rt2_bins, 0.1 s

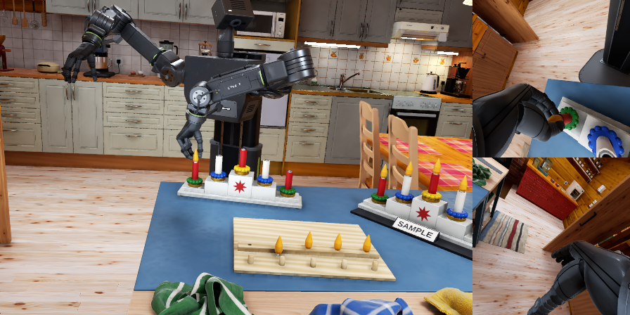R 493 -282 337, 0 0 -100, 100 0 0, 81, tips 13 -10 103, 18 89 104, 3 90 105, -11 90 102, -24 88 86. L 406 90 127, 5 37 -93, 14 92 37, 12, tips 18 -27 104, 19 -51 105, 5 -52 104, -8 -35 48, -18 -35 43. Base. Camera 1519 724 480, -88 -39 -26, -42 91 7

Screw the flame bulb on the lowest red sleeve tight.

0 128 128 128 128 128 128 0 128 128 128 128 128 128 128 128 128 128 128 128 128 128 128 128 128 128 128 128 128 224 130 130 129 128 126 128 128 126 129 128 128 128 128 129 129 128 128 128
